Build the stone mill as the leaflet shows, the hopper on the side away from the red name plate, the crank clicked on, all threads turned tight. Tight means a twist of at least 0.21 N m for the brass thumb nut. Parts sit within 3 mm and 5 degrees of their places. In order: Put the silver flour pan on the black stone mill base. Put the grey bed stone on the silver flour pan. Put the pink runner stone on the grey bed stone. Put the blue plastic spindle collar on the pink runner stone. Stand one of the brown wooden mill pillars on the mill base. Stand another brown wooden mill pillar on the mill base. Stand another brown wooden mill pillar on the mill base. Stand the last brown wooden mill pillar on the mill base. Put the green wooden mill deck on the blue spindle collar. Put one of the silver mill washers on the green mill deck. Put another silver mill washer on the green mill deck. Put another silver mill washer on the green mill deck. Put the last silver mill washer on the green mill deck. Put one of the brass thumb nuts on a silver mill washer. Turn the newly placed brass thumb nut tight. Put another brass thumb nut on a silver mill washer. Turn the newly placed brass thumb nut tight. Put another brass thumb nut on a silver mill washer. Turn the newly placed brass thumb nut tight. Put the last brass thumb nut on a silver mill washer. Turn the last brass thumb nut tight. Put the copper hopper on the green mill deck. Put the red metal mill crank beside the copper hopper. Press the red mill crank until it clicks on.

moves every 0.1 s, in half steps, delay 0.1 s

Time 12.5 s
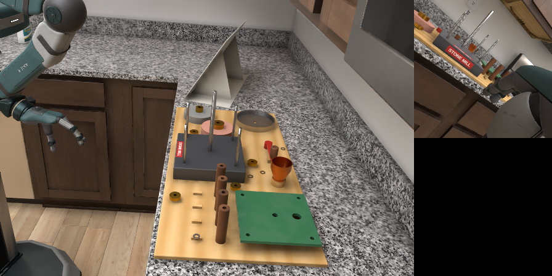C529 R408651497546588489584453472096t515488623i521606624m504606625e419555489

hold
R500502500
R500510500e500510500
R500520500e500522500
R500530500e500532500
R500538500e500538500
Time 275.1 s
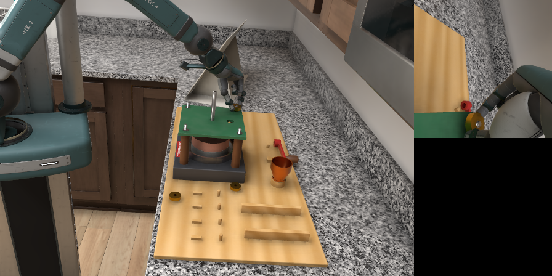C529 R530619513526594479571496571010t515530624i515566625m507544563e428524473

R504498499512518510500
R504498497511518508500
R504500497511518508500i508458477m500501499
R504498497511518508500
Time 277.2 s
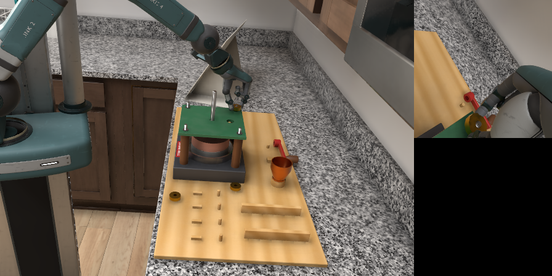C529 R531619513504600498592497538010t511530624i516565625m507545562e430525472

R501500492513518504500
R501500492513518504500
R501500494511516504500
R501500494510516502500
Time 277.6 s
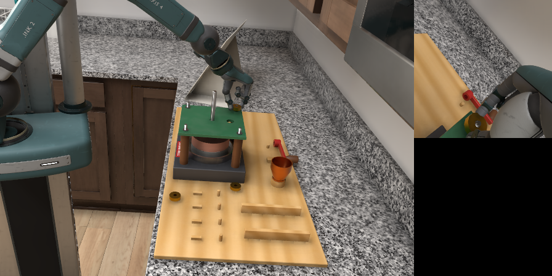C529 R531619513502600506596496528010t512530624i516565625m507545562e430525472

R501500494509512503500
hold
Rt515542477
R499500496500500500500
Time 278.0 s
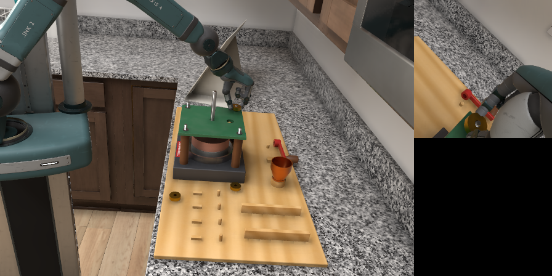C529 R531619513501599511598497521010t512530624i516565625m507545562e430524472

R499500496500502500500
R499500496506508501500
R499500494510514502500
R499500494512516502500
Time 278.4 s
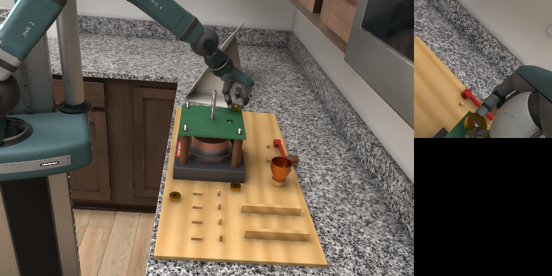C529 R531619513501599512598496519010t515530624i516565625m507545562e430524471

R499500492512516502500
R499500492514518502500
R499500492512516500500
R499500494508510501500
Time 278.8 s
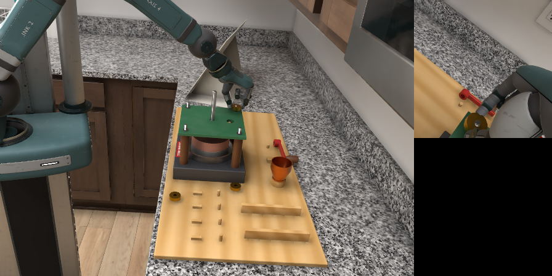C529 R531619513502598521600496507010t515530624i516565625m507545562e429524471

hold
hold
R499500494506508501500
R499500492514516500500
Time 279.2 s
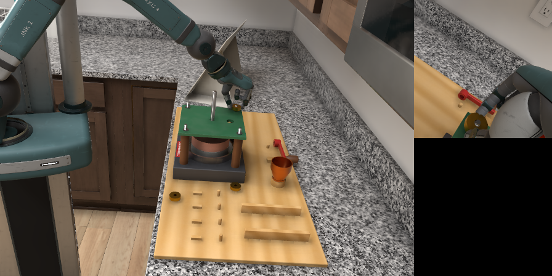C529 R531619513503597524600496503010t515530624i516565625m507545562e429524471

R499500492516520500500
R498500490516518500500
R498500490516518500500
R498500490516516498500
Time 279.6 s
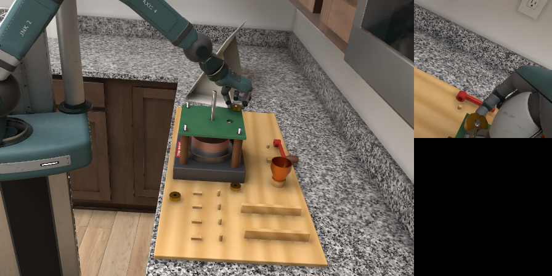C529 R530619513506594533600496492010t515530624i516565625m507545562e428523470

R499500492510512498500
R499500492
hold
Rt514541477i508459478
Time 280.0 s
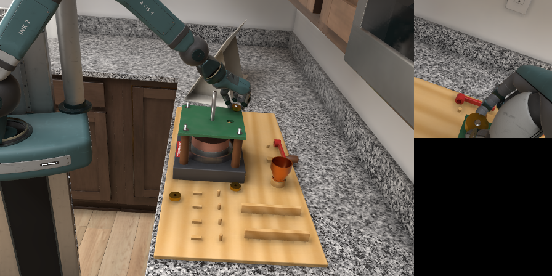C529 R530619512510591540599496485010t514530623i516566625m507545562e428523470

Rt512532486i505467486
Rt504512497i501488497
Rt500499500i500501500
Rt500497500i501503500
Rt500495500i500504500
Rt501491500i500506499m500499505
